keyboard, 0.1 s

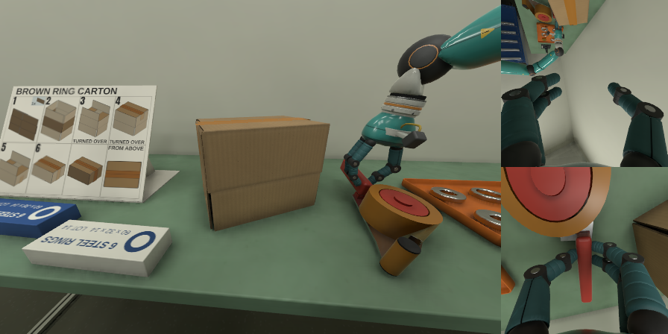R 262 172 351, -14 99 9, -98 -15 10, 15, tips 0 -17 145, 12 16 146, -12 16 146. L -262 -312 265, 82 40 42, -36 -21 91, 71, tips 0 45 146, 12 -43 146, -12 -43 146. Base. Head -8 22. Camera 232, 0 38 93, 100 0 0

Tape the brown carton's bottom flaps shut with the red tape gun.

R> d3 f4 s6 k1 l3 x15
